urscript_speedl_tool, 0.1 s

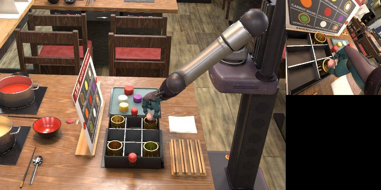R 60 953 1341, 0 100 0, -71 0 71, 17, tips 15 25 125, 15 69 126, 6 44 69, -10 41 62, -22 39 56. Base. Camera 1060, 2 54 84, 100 -3 0

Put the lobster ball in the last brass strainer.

speedl(in_tool([0.002, -0.006, 0.013, 0.00, 0.00, 0.00]), a=5)
rq_move(251)
set_thumb([0.000, 0.000, 0.000])
set_index([0.000, 0.000, 0.000])
set_middle([0.000, 0.000, 0.000])
set_ring([0.000, -0.002, 0.010])
set_little([0.000, 0.000, 0.000])
set_base([0.000, 0.000, 0.00])
